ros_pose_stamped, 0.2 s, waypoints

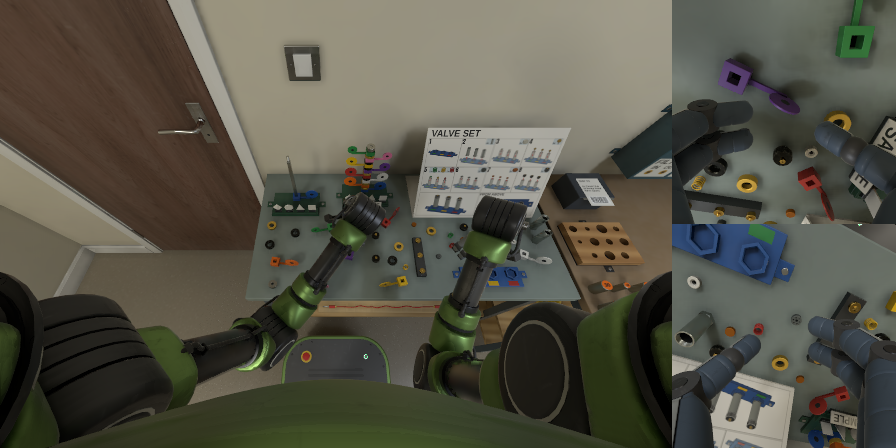R 391 -367 914, 4 3 -100, -45 89 0, 38, tips 0 -28 146, 12 27 147, -12 27 147. L 473 -53 846, 0 0 -100, 99 14 0, 44, tips 0 31 130, 12 -30 131, -12 -30 130. Base. Head 0 60. Camera 99 -1 1551, 50 0 -87, 0 -100 0
right_pose: {position: {x: 0.3914, y: -0.3674, z: 0.9137}, orientation: {x: -0.234, y: 0.972, z: 0.007, w: 0.024}}
right_gripper: {position: 0.0376}
right_thumb: {thumb_x: 0.0000, thumb_y: -0.0277, thumb_z: 0.1458}
right_index: {index_x: 0.0115, index_y: 0.0272, index_z: 0.1466}
right_middle: {middle_x: -0.0115, middle_y: 0.0269, middle_z: 0.1468}
left_pose: {position: {x: 0.4730, y: -0.0526, z: 0.8457}, orientation: {x: -0.656, y: -0.755, z: -0.003, w: 0.000}}
left_gripper: {position: 0.0437}
left_thumb: {thumb_x: 0.0000, thumb_y: 0.0310, thumb_z: 0.1295}
left_index: {index_x: 0.0115, index_y: -0.0298, index_z: 0.1308}
left_middle: {middle_x: -0.0115, middle_y: -0.0297, middle_z: 0.1305}
base: {forward: 0.0000, left: 0.0000, turn_left: 0.000}
head: {pan: -0.001, tilt: 1.047}

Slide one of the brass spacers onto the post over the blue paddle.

right_pose: {position: {x: 0.3820, y: -0.3906, z: 0.9108}, orientation: {x: -0.191, y: 0.982, z: -0.002, w: 0.004}}
right_gripper: {position: 0.0375}
right_thumb: {thumb_x: 0.0000, thumb_y: -0.0276, thumb_z: 0.1458}
right_index: {index_x: 0.0115, index_y: 0.0273, index_z: 0.1466}
right_middle: {middle_x: -0.0115, middle_y: 0.0270, middle_z: 0.1467}
left_pose: {position: {x: 0.4629, y: -0.1255, z: 0.8489}, orientation: {x: -0.656, y: -0.755, z: 0.000, w: -0.002}}
left_gripper: {position: 0.0432}
left_thumb: {thumb_x: 0.0000, thumb_y: 0.0302, thumb_z: 0.1295}
left_index: {index_x: 0.0115, index_y: -0.0291, index_z: 0.1312}
left_middle: {middle_x: -0.0115, middle_y: -0.0299, middle_z: 0.1304}
base: {forward: 0.0000, left: 0.0001, turn_left: 0.000}
